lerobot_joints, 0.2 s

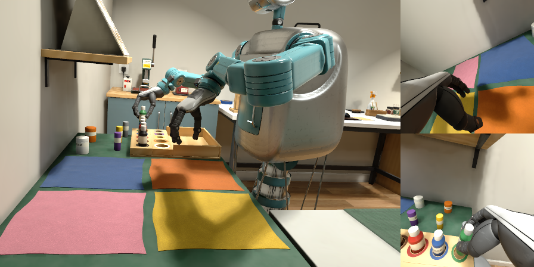R joints 23 62 -28 122 38 -55 78, 496 -270 898, 17 47 -87, 94 -34 0, 22, tips 15 28 125, 22 64 125, 4 67 126. L joints 79 45 -85 139 43 -115 119, 402 203 930, 0 0 -100, -82 -57 0, 60, tips 15 -10 124, 21 -85 125, 4 -84 125. Torso joints 287. Base. Camera 570 1006 1131, -24 -94 -22, -97 23 9
{"right_j1.pos": 23.2, "right_j2.pos": 62.5, "right_j3.pos": -27.5, "right_j4.pos": 122.4, "right_j5.pos": 38.2, "right_j6.pos": -55.4, "right_j7.pos": 77.5, "right_grip.pos": 23, "right_thumb_x.pos": 15.4, "right_thumb_y.pos": 27.9, "right_thumb_z.pos": 124.6, "right_index_x.pos": 21.7, "right_index_y.pos": 63.6, "right_index_z.pos": 125.2, "right_middle_x.pos": 3.8, "right_middle_y.pos": 66.6, "right_middle_z.pos": 125.6, "left_j1.pos": 78.9, "left_j2.pos": 45.2, "left_j3.pos": -84.9, "left_j4.pos": 138.9, "left_j5.pos": 42.6, "left_j6.pos": -115.3, "left_j7.pos": 118.8, "left_grip.pos": 62, "left_thumb_x.pos": 14.9, "left_thumb_y.pos": -9.7, "left_thumb_z.pos": 124.4, "left_index_x.pos": 20.9, "left_index_y.pos": -84.5, "left_index_z.pos": 125.3, "left_middle_x.pos": 4.3, "left_middle_y.pos": -84.3, "left_middle_z.pos": 125.3, "t1.pos": 287.0, "forward.pos": 0.0, "left.pos": 0.0, "turn_left.pos": 0.0}

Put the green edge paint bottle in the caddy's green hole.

{"right_j1.pos": 23.6, "right_j2.pos": 62.0, "right_j3.pos": -27.9, "right_j4.pos": 122.6, "right_j5.pos": 37.6, "right_j6.pos": -56.5, "right_j7.pos": 77.5, "right_grip.pos": 8, "right_thumb_x.pos": 16.3, "right_thumb_y.pos": 42.7, "right_thumb_z.pos": 120.7, "right_index_x.pos": 21.1, "right_index_y.pos": 55.8, "right_index_z.pos": 122.7, "right_middle_x.pos": 4.1, "right_middle_y.pos": 61.1, "right_middle_z.pos": 123.8, "left_j1.pos": 78.9, "left_j2.pos": 45.2, "left_j3.pos": -84.9, "left_j4.pos": 138.9, "left_j5.pos": 42.6, "left_j6.pos": -115.3, "left_j7.pos": 118.8, "left_grip.pos": 62, "left_thumb_x.pos": 15.1, "left_thumb_y.pos": -9.7, "left_thumb_z.pos": 124.4, "left_index_x.pos": 20.9, "left_index_y.pos": -84.7, "left_index_z.pos": 125.3, "left_middle_x.pos": 4.3, "left_middle_y.pos": -84.1, "left_middle_z.pos": 125.3, "t1.pos": 287.0, "forward.pos": 0.0, "left.pos": 0.0, "turn_left.pos": 0.0}
